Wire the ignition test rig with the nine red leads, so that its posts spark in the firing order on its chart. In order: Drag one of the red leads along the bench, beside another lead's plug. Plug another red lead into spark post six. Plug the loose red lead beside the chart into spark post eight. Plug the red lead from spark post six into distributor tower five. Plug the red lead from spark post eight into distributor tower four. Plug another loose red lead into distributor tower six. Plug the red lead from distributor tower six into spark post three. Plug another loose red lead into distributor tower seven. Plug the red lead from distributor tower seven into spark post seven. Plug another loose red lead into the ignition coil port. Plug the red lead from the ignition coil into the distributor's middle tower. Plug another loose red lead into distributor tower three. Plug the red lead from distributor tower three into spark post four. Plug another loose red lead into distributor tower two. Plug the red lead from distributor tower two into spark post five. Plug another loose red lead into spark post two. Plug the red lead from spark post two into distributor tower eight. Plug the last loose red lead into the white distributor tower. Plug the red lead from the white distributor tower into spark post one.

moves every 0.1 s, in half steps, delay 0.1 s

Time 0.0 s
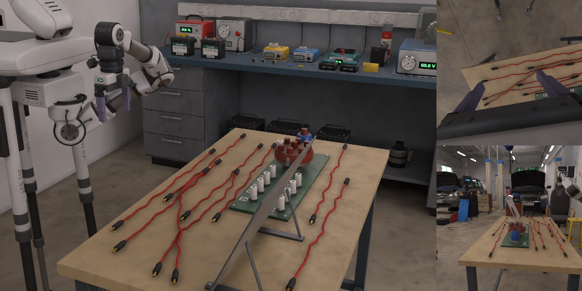C522 R427618605500600499540501592110e450604680

hold
B501501500
B505505500
B510511500
B516517500
B521523500
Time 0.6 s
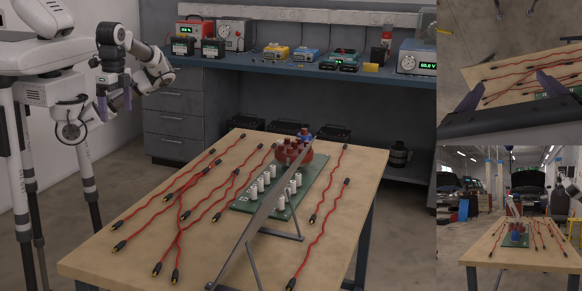C522 R429618606500600499540501592110e452604681

B526528500
B530532500
B533536500
B536539500
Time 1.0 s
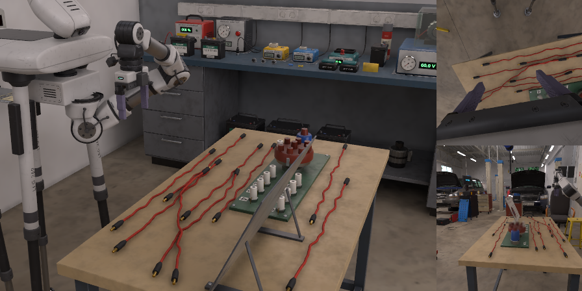C522 R442618611500600499540501592110e466604687

B539542499
B541544499
B542546500
B542547500
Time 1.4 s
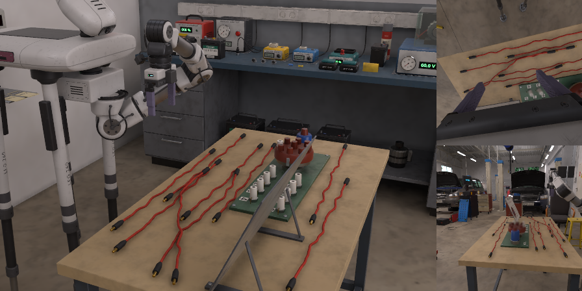C522 R463618620500600499540501592110e486604695

B542546500
B542545500
B541543500
B538541500
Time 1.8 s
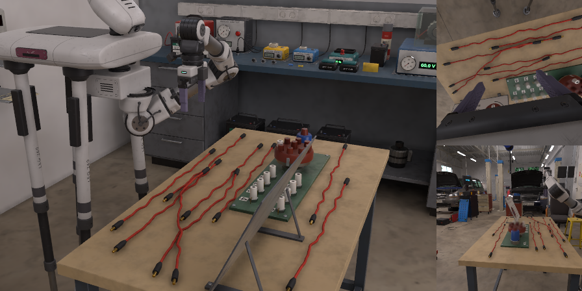C522 R486618630500600499540501592110e509604705

B535538500
B531535500
B528530499
B523525499
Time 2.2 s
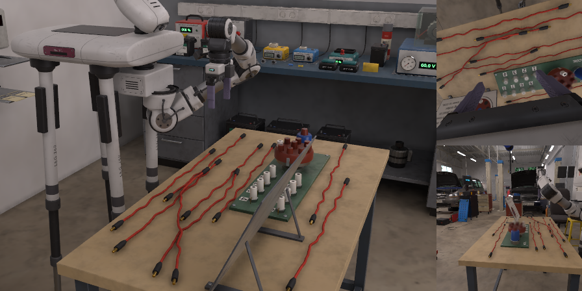C522 R505618639499600499540501592110e528604714

B519520500
B513515500
B508509500
hold
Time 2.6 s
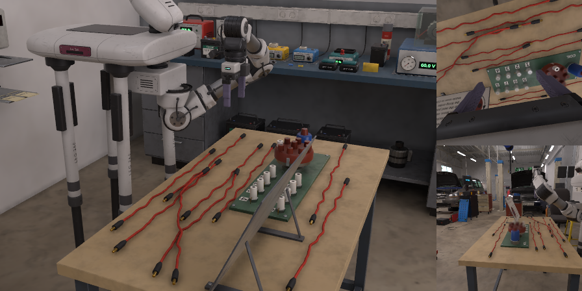C522 R516618643499600499540501592110e539604718

hold
hold
hold
hold
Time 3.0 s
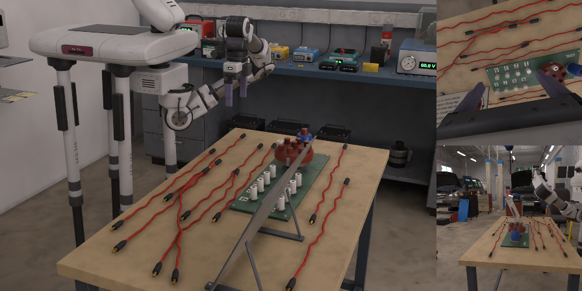C522 R517618643500600499540501592110e540604719

R516512501500498500460
R531526502500496500460
R548544501500486500460
R554556501500474497500
R559568500500464497460
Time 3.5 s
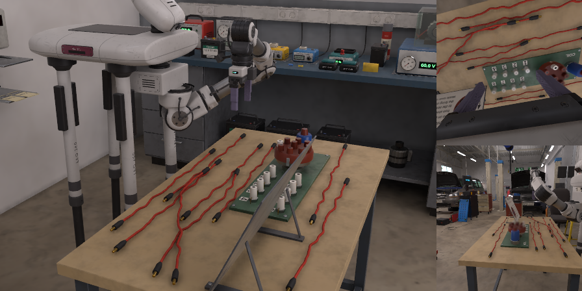C522 R522623644500600499536501593103e542607721

R562572500500462497460
R568574503501460496460e503522532
R571572503501460493464e501516528
R577568505501460490500e500514524
